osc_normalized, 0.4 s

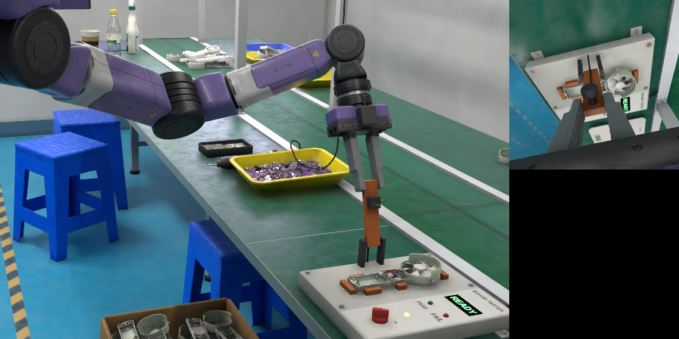R 914 0 179, 0 -49 -87, 100 0 0, 28. Camera 237 -1113 623, 36 88 -31, 93 -36 4

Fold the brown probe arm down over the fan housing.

[0.000, -0.334, -0.001, 0.000, 0.000, 0.000, 0.53]
